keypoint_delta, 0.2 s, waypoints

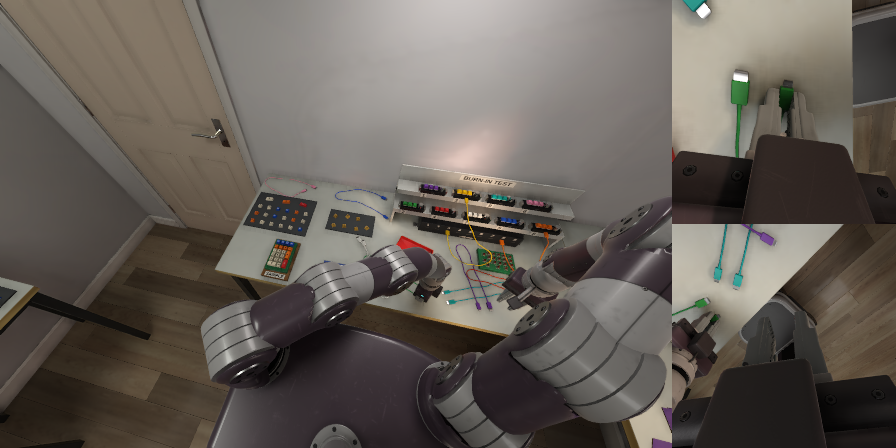R 483 691 234, 2 100 1, 67 0 -74, 21. L 311 892 319, 5 100 -4, -59 0 -81, 11. Base. Camera 905, 0 81 59, 100 0 0

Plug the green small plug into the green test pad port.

R500500501501500499501500499 L500504501508500510495500492 B500500500
